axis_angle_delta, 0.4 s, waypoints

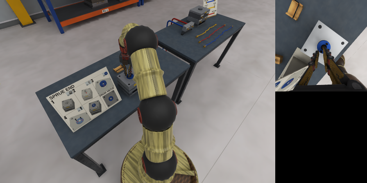R 579 -380 181, 0 0 -100, -86 -50 0, 16. Camera 28 130 910, 41 -46 -79, -75 -66 0

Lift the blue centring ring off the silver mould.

position: -0.1 -1.3 0.1; rotation: 0.00 0.00 -1.00 22.6; gripper: 5.9
